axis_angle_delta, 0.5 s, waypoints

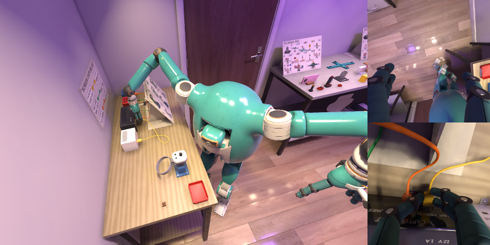R 157 -581 51, 1 6 -100, 47 88 6, 12, tips 0 -17 145, 12 11 146, -12 14 146. L 225 440 295, 0 0 -100, 53 -85 0, 126, tips 0 75 145, 12 -74 147, -12 -74 147. Base. Camera 635 239 837, -55 -47 -69, -59 80 -7

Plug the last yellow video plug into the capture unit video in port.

right position: 1.0 -0.8 0.0; rotation: -0.86 -0.50 -0.12 0.4; gripper: 0.0; thumb: 0.0 1.5 -0.6; index: 0.0 -1.1 -0.4; middle: 0.0 -1.3 -0.5
left position: 0.0 0.0 0.0
